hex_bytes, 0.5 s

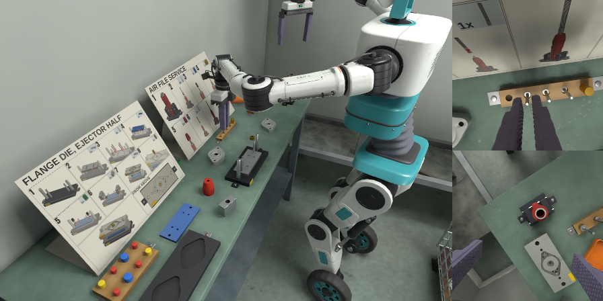R 307 427 1437, 0 100 0, -91 0 -41, 128. L -12 654 1063, 0 100 -1, 43 0 90, 14. Base. Camera 706, 0 59 80, 100 1 0

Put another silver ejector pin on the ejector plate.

80080080080080080000080280082D800800800FFF800800800
